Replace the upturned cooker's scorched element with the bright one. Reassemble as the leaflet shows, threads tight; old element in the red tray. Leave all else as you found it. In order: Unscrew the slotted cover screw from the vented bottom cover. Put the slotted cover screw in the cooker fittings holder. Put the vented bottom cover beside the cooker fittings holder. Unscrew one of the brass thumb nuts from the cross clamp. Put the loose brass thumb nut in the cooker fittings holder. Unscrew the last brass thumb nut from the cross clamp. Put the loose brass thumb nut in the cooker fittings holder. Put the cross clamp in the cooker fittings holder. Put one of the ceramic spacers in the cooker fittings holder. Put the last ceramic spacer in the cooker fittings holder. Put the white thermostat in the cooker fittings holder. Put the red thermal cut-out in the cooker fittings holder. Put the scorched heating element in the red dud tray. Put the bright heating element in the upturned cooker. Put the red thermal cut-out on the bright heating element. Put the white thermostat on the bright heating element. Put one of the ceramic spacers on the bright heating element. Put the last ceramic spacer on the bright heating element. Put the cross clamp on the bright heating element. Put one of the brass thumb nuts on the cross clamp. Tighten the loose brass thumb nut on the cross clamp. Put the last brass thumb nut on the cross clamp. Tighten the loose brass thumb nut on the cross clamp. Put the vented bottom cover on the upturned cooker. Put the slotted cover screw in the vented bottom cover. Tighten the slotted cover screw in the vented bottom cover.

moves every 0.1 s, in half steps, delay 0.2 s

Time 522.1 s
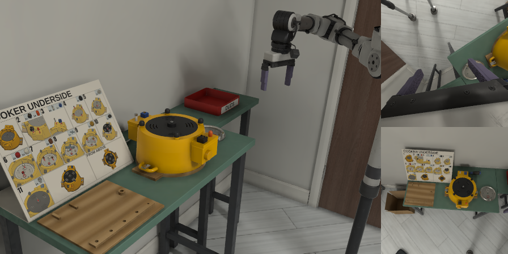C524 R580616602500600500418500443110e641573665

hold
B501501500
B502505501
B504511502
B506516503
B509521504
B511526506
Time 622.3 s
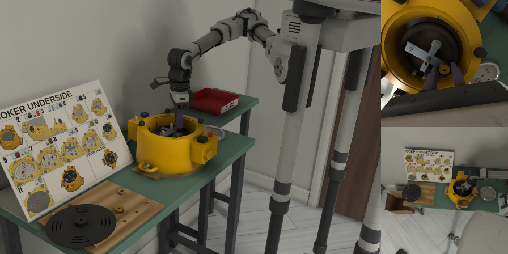C524 R494646575501600500501500600031e555565637

R500500500500624500500
R500500500500624500500e499494498
R500500500500622500500
R500500500500622500500
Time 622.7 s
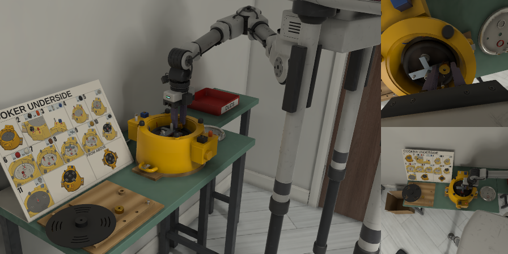C524 R494646575500600500578500562031e555563637

R500500500500616500469
R500500500500574500500
R500500500499528498500
hold
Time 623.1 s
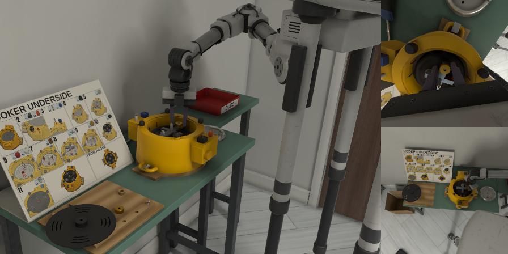C524 R494646575500600500600500491031e555561636

R500500500500500500500
hold
hold
hold
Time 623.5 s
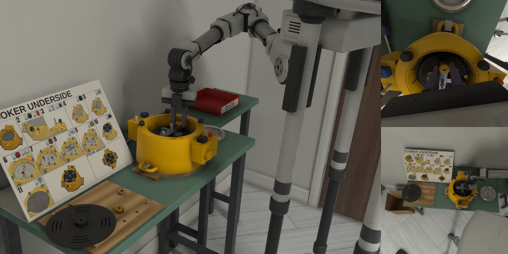C524 R494646575500600499598499479023e555561636

R498500501501450502500
R498500501501402502500
R498500501500378500500
R498500501500378500500
R498500501498376501500
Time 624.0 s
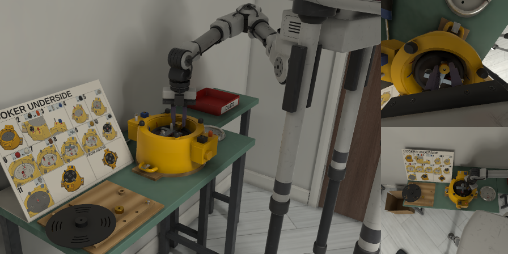C524 R494646575501600500597500523023e554562637

R498500501498376501500
R498500501498378501500
R498500501499378503500
R498500501499376503500
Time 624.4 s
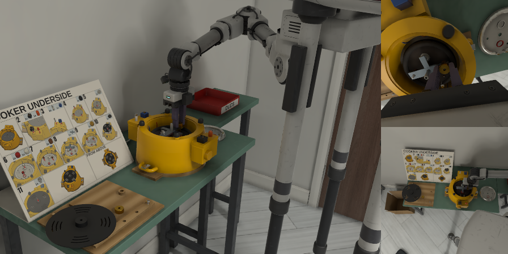C524 R494646575501600500543500590023e555565637

R498500501498376501500
R498500501500378500500
R498500501500378500500
R498500501498376501500
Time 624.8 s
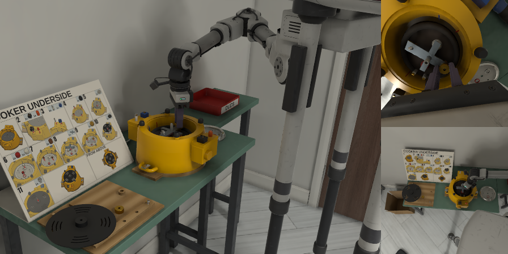C524 R494645574500600500467500594023e555566638

R498500501498376501500
R498500501500378500500
R498500501500378500500
R498500501500376500500
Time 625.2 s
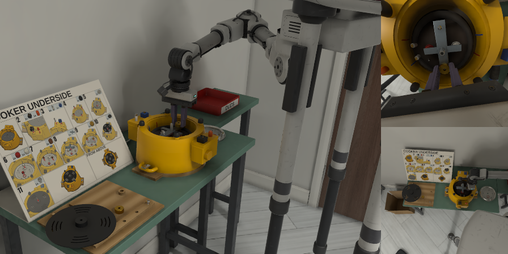C524 R494645574500600500406500534023e555568638

R498500501500376500500
R498500501500376500500
R498500501499378498500
R498500501499378498500
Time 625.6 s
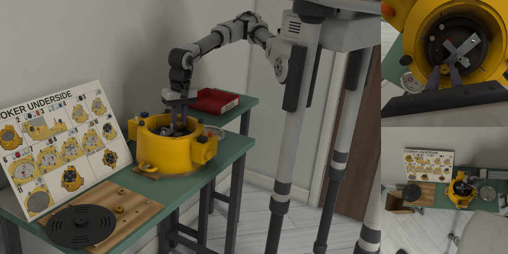C524 R494645574500600500421500439023e555569638

R498500501500376500500
R498500501498376501500
R498500501498386501510
R498500501500426500508
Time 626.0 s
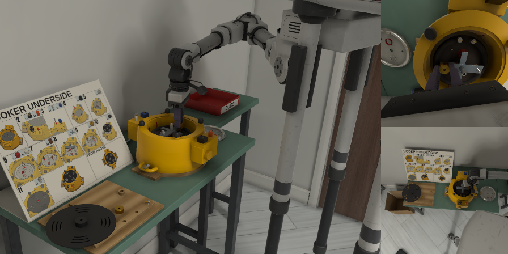C524 R494645574500600500498500400023e555570639

hold
hold
R499500498498500501500
hold
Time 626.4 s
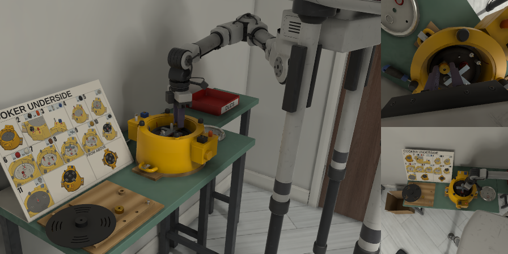C524 R494645575500600500540500409031e555571638

R500500500
hold
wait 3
R500500500500550500500
R500500500502600499500
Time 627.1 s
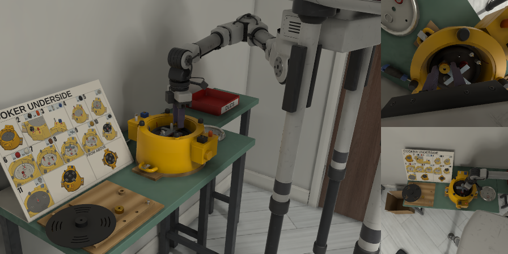C524 R494645575500600500541500409031e556571639

R500500500502622499500e497500499
R500500500500622500500
R500500500500622500500
R500500500500624500500
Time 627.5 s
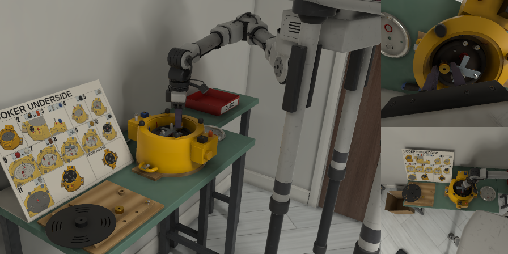C524 R494645575500600500474500403031e555571638

R500500500500624500500
R500500500500622500500
R500500500502622499500e497498499
R500500500502624499500
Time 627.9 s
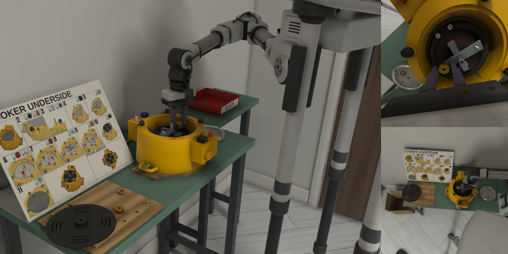C524 R494645575500600500409500459031e555569638

R500500500500624500500
R500500500501624502500
R502500499500622500500
R500500500500622500500
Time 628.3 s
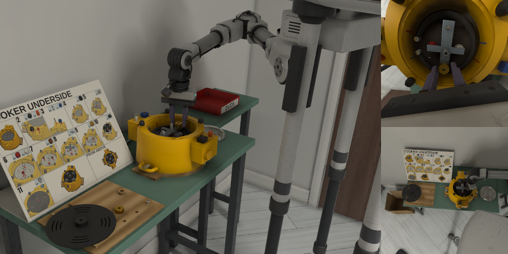C524 R494645575500600500411500545031e555567638

R500500500500624500500e499496498
R500500500502624499500
R500500500500622500500
R500500500500622500500
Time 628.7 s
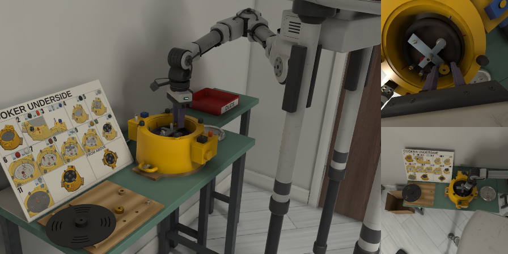C524 R494645574500600500479500598031e555566638

R500500500500624500500e498494497
R500500500502624499500
R500500500502624499500
R500498500500622500500
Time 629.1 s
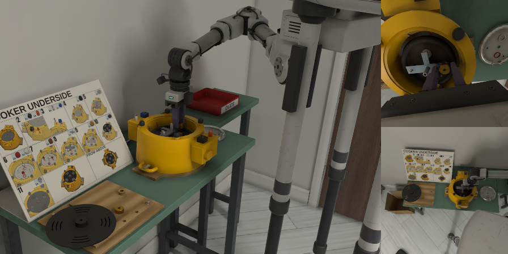C524 R494645575500600500554500584031e555564637

R500498500500622500500e502492499
R500500500500616500469
R500502500500574500500
R500500500500528500500
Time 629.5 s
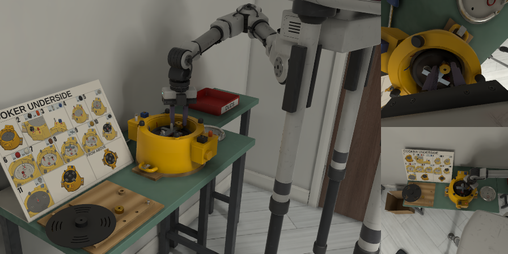C524 R494645575500600500599500511031e555562637

hold
hold
hold
R498500501500450500500
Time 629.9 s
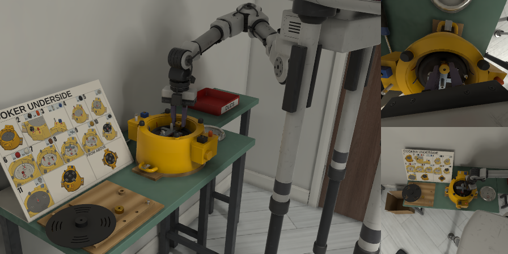C524 R494645574500600500598500478023e555561636

R498500501500402500500
R498500501500378500500
R498500501500376500500
R498500501498376501500
